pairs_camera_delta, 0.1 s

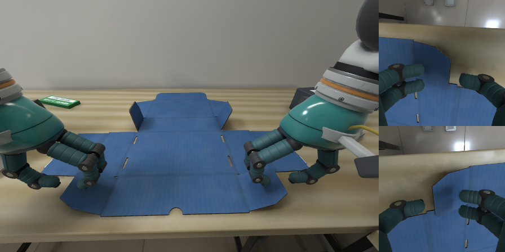R 146 91 250, -19 81 55, -98 -15 -12, 43, tips 0 -31 129, 12 29 130, -12 29 130. L -191 94 245, 18 81 56, -98 16 9, 44, tips 0 31 129, 12 -30 130, -12 -30 130. Base. Head 0 34. Camera 1046, 0 -82 -57

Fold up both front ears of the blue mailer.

R: position x=-1 y=+4 z=+4 rotation rx=-0.1 ry=+0.0 rz=+0.0 grip=+1 thumb thumb_x=+0 thumb_y=+0 thumb_z=+0 index index_x=+0 index_y=+0 index_z=+0 middle middle_x=+0 middle_y=+0 middle_z=+0 | L: position x=+1 y=+5 z=+3 grip=+1 thumb thumb_x=+0 thumb_y=+0 thumb_z=+0 index index_x=+0 index_y=+0 index_z=+0 middle middle_x=+0 middle_y=+0 middle_z=+0 | head pan=+0.2 tilt=+0.0
